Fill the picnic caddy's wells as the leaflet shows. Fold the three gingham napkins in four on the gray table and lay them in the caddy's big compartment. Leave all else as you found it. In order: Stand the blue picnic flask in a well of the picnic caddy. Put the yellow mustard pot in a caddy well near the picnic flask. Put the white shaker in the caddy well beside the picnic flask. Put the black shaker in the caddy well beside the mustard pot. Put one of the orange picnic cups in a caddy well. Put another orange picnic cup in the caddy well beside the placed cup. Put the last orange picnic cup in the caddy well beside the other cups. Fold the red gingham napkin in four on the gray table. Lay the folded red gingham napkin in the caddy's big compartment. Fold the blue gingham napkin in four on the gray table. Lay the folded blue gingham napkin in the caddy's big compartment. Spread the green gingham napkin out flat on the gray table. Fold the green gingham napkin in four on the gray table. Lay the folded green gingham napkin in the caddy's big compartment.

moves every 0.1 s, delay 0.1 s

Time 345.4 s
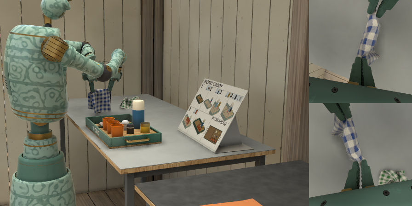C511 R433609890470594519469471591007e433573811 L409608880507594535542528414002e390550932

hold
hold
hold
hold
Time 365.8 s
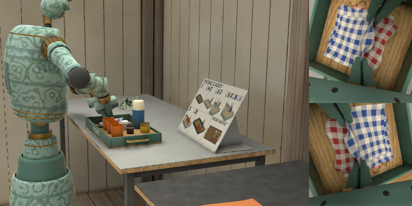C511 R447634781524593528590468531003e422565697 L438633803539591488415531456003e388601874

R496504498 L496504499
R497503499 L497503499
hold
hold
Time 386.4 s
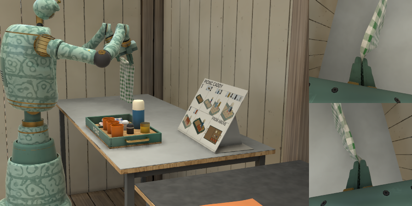C511 R467570893522590537591467527002e432555814 L445569948540591492416533457002e372563981

hold
hold
hold
hold
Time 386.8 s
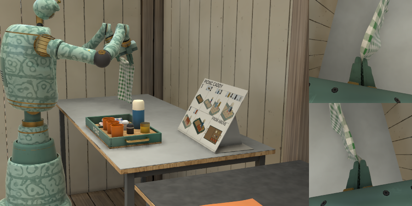C511 R467570893522590537591467527002e432555814 L445569948540591492416533457002e372563981

hold
hold
hold
hold
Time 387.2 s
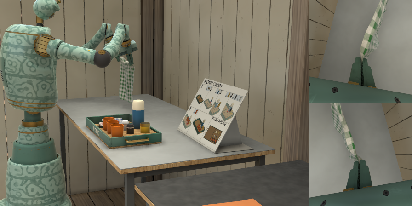C511 R467570893522590537591467527002e432555814 L445569947540591492416533457002e372563981

hold
hold
hold
hold
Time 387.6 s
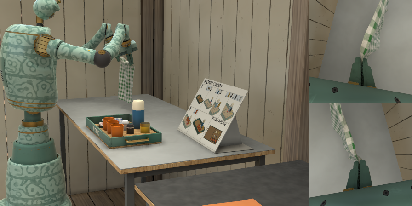C511 R467570893522590537591467527002e432555814 L445569948540591492416533457002e372563981

hold
hold
hold
hold
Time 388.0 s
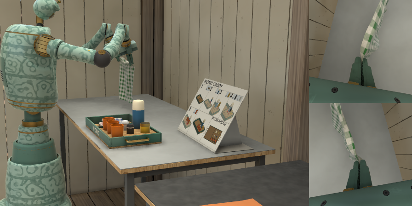C511 R467570893522590537591467527002e432555814 L445569948540591492416533457002e372563981

hold
hold
hold
hold
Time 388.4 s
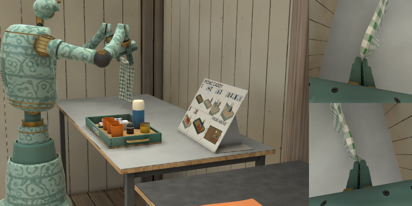C511 R467570893522590537591467527002e432555814 L445569948540591492416533457002e372563981

hold
hold
hold
hold
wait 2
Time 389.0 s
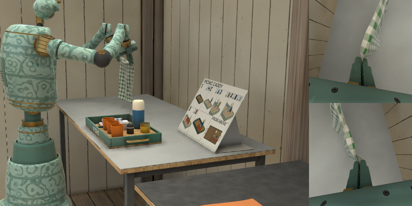C511 R467570893522590537591467527002e432555814 L445569948540591492416533457002e372563981

hold
hold
R499502499 L499502500
R498505499 L498505499e498509498
R497510499 L497510499499500499500
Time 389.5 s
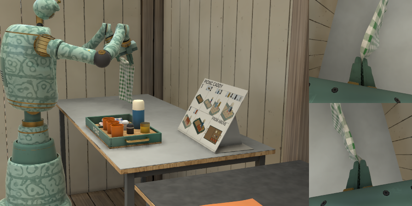C511 R467570893522590537591467527002e432555814 L445570948540591492416533457002e372563981

R497515498 L496515499498500499500
R496519497 L495518499
R495520497 L494520498499500500500
R494520497 L493521497499500500500
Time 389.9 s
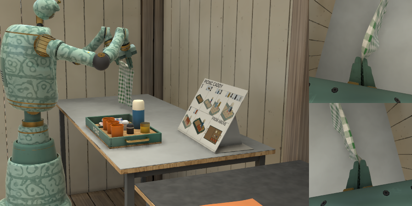C511 R465577892522590537591467527002e430559812 L443576947541591490416533456002e370569981

R493520497 L493521498499500500500
R491520497 L491520497
R488519496 L488519496e488519498
R484519494 L484519493500500499500
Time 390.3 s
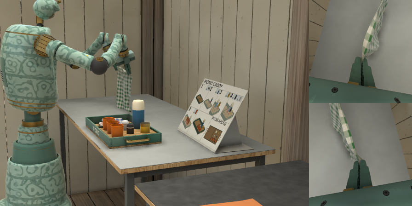C511 R463585891522590537591467527002e428564809 L440585946541591489416533456002e366577981

R480520492 L480520492
R477521490 L477521491
R475521490500500499500 L475521490
R473521490e485514482 L473521489500499500500
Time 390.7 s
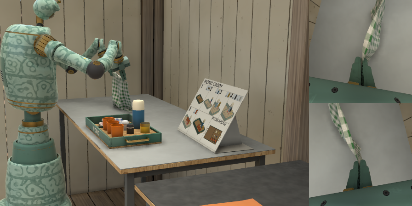C511 R453595887522590537590467527002e422570800 L431595942542590489417534456002e357587981

R472522489501500499500 L472521489501499499500
R472522489 L471522489e477521498
R472522488 L472522489
R474521489500501499500 L474521490500500500500
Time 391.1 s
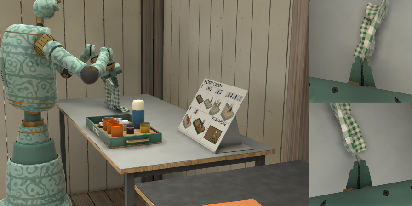C511 R443604883524589538590465526002e417575794 L421603938544590490418535455002e349593981

R475521490 L475521490500500499500
R476521491 L476521491
R477521491 L477521491
R478522491500500499500 L477522491501500499500
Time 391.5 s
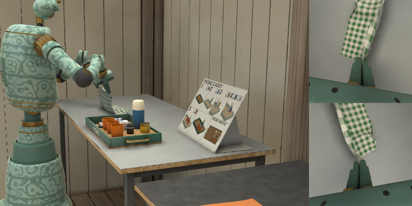C511 R432613879525589538590464526002e410578788 L410612934544589491418536455002e339600981

R477522491 L476523491
R477522491501501499500 L476522491
R477522491 L477522491500499499500e472511495
R478522491500500499500 L478521491
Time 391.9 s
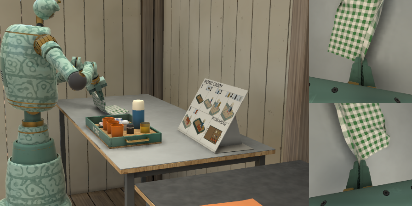C511 R423622875526589538589463525002e403581782 L400622930545589491419537456002e328605979

R479521491500500499500 L479521491
R480519492 L480519492
R482518493 L482517493500500499500
R485516494 L484516494
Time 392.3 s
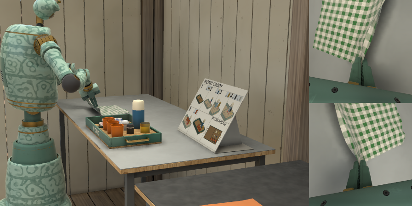C511 R414632871527588539589462525002e396583778 L392631926546588492419538455002e318608978

R487513495 L487514495
R490511495500500499500 L490511496
R491510496 L491510496
R493508497 L493508498
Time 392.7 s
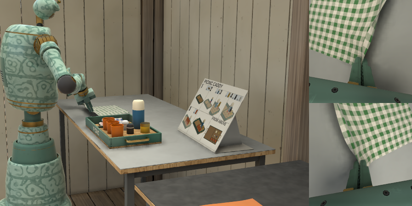C511 R408638869528588539589461525002e392584776 L386637924547588492420539455002e311608978

R495505498 L494506498
R497503499
hold
hold
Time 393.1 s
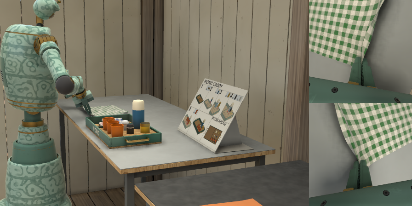C511 R406640868528588539589461525002e390584775 L384640923547588492420539455002e309608978

hold
R498499499499500502500 L498499499499501502500
R497499499498499505526 L496499499499501504526
R496500498497498507500 L496500498498502507500
R495500498497497509516 L495500498496503509512
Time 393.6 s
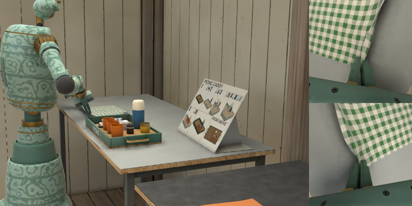C511 R405640868525589538590464526016e391584775 L383640922544589491418536455019e310608978

R494501498496497510500 L494501498496503510500
R493502498496497510500 L493502498496503510503
R492503497496496511500 L493503497496503511500
R492503496496496511503 L492503497496503511500
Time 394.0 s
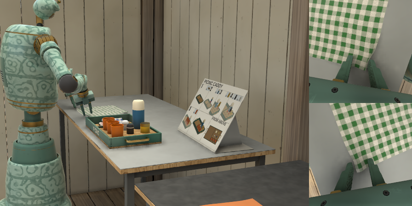C511 R403641867511594533592478531032e395583777 L381640921531594484412522457034e313608979

R492502496496497510500 L492502497496503510500
R491502497496498508500 L491502497496503508500
R489501496497498506500 L489501496497502506500
R488499495498498505500 L488499495498501505500
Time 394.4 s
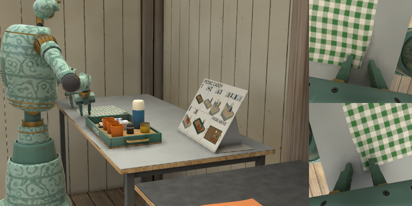C511 R399642865496596528593494536035e397582778 L377641920517596477408506461034e316607980

R489498495499499504500 L488498495499501504500
R491497497499500502503 L491497496499501503503
R496489499 L497489499
R502480501 L502480502500500500503
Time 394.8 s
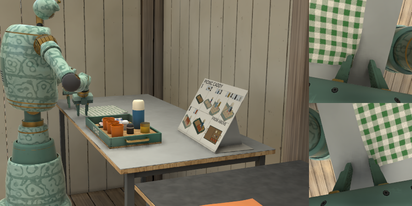C511 R395641863490596526593500538038e398581778 L373641918511596474408500462037e316607980

R505477502 L505477502
R505479502 L505479502e516494504
R503486501 L503486501e510497502
R501495500500499501503
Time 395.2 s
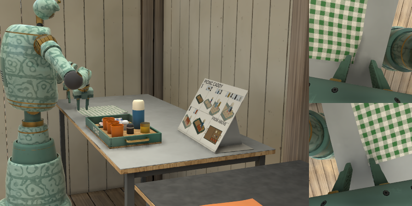C511 R396633864490596525593500538038e401578778 L374632919511596474408500462040e322605983

hold
R500500500500500500500
hold
hold
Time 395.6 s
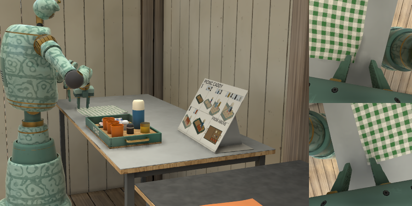C511 R397631864489596525592500538041e401578778 L374631919511596474408500462040e323604983

R508498504 L507499503501500501500
R517497509498499499500 L516497507502499501503
R529496514497499499500 L526496512502499501500
R537496517496498498503 L533496516503498501504e522492501
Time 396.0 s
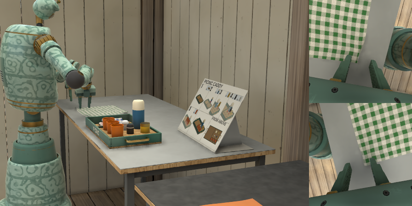C511 R400631866490596524592500539041e403578780 L378630920510597476408500461040e326603983

R539495518496498498500 L535496517503498501500e524492499
R537497518496498498500 L533497516504498501500e523492498
R534502516496499498500 L531502515504498501500
R531507515496499498500 L529507514504498501500
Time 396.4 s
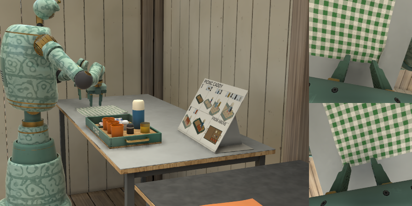C511 R416629873491598518591501541044e412580792 L392629927508598481409500459044e336600983

R528512514496498498500 L526512513503498501500
R525514514497498498500e504511524 L523514512503498501500
R520513511498499498500 L518513509503498501500
R513510507499500498500 L512509506
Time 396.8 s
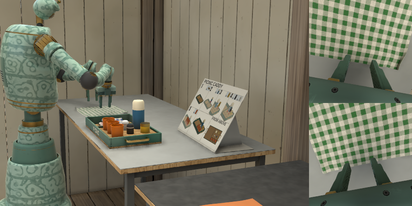C511 R428634880493599512590501544044e416583803 L403634933506599485410499457044e342599980

R506506503499500498500 L506504503
R501502501 L501501501
hold
hold
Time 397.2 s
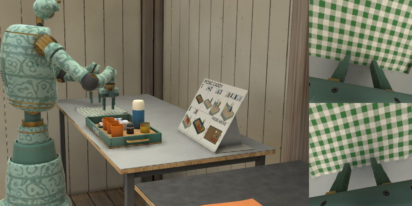C511 R432637882494599511590500544044e416585806 L407636935506599487410499456044e343599979

R498502499 L498502499
R495504497 L496504498
R492506495 L493506497501501500500
R491508495500501500500 L492507497
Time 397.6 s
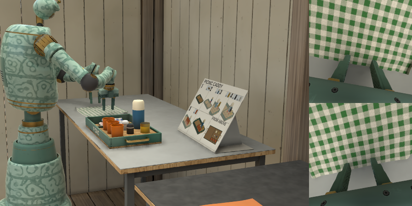C511 R431638881495599511590500544044e415585806 L406637934506599487410500456044e342599979

R491510495 L492509497500501500500
R493509496 L494509498e492507496
R496508498 L496508498
R498507499 L498507499
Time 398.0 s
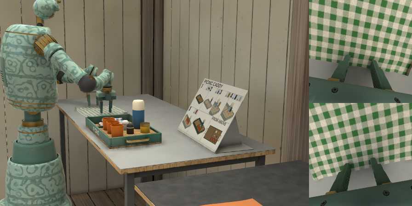C511 R428642879495599511590500543044e413587803 L403641933506599487410500457044e340601978

R499506500 L499505500
R499504500 L499504500
hold
hold
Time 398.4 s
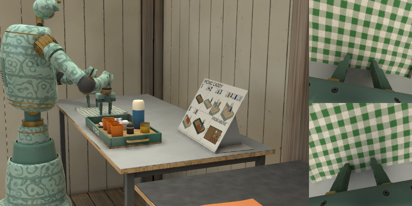C511 R427644879495599511590500543044e412588803 L402643933506599488410500457044e338603977

R499502500500500500495 L500501500500501500495
hold
hold
R500502500
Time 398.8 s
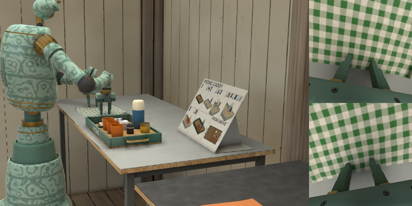C511 R427644879495599511590500543039e412588803 L402643933506599488409501458040e338603977

R500502500500500500494 L499501499500500501493
hold
hold
hold
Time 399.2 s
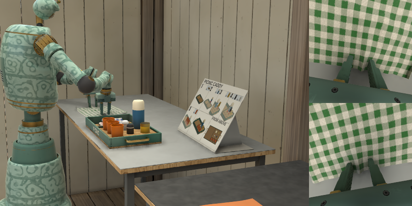C511 R427644879495599511590500543033e412588804 L402643933506599488409500458033e339603977

R500502500501501500494 L500501500499500500494
hold
R500502499500500500500
hold
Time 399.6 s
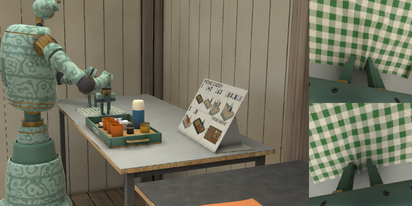C511 R427644879495599511590500543028e412588803 L402643933506599487409500458027e338603977

R500502500500500500494 L499501500500500500494
hold
hold
hold
R500502500500500500493 L500501500500500501494
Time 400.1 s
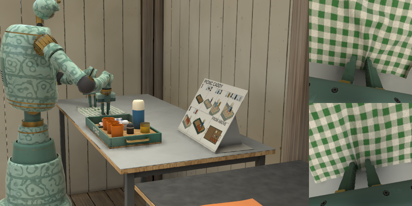C511 R427644879495599511590500543022e412588803 L402643933506599487409500458021e338603977

hold
hold
hold
R500502499500500500495 L500501500500500500496
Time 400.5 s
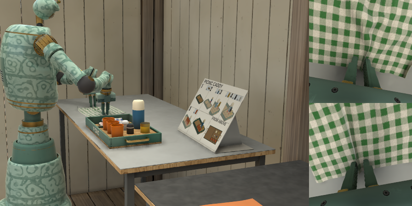C511 R427644879495599511590500543015e412588803 L402643933506599487409500458015e338603977

hold
hold
hold
R500502500500500500497 L499501500500500500496
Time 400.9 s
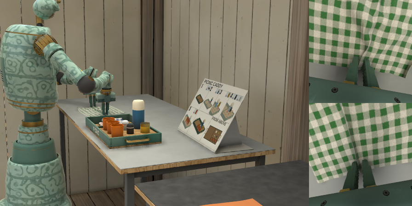C511 R427644879495599511590500543010e412588803 L402643933506599487409500458011e338603977

hold
hold
L500501500
R500502500500500500495 L500501500500500500495
hold
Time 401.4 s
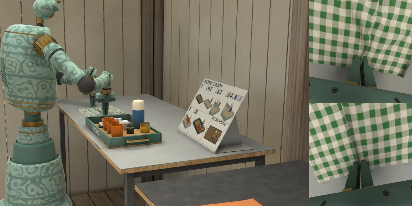C511 R427644879495599511590500543006e412588803 L402643933506599488409500457005e338603977

hold
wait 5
R498496499 L498496499
R496490498501501499500 L496490499501500499500
R493481497501501498500 L493481498501500498500
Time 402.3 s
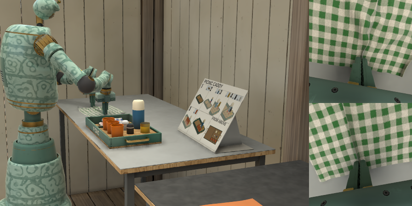C511 R427643879495599511590500543002e412588803 L402642933506599488410500457002e338603977

R490474496501501497500 L491474497501500498500
R489471496 L490472496501500498500
R489472496501501499500 L490473497501500498500e505491509
R490474496501501499500 L490475497
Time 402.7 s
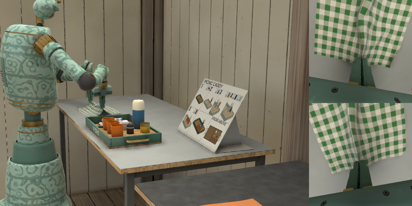C511 R423632877499599513591496542002e414583799 L398632932510599490410505457002e339599981

R489477496 L490477497
R489479497500500499500 L490478498500501500500
R489479498 L490479498
R488479498 L489479498
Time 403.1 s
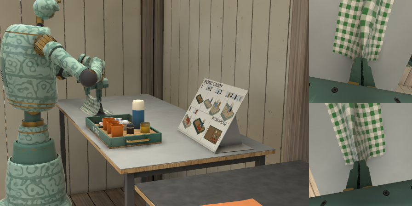C511 R418622876501599514591493541002e416578797 L394622930511599490409506458002e342594986

R488480498500501500500 L489480498501501500500
R488481498 L489480499e508486509
R487481499500501500500 L489481500
R485481501 L488481502
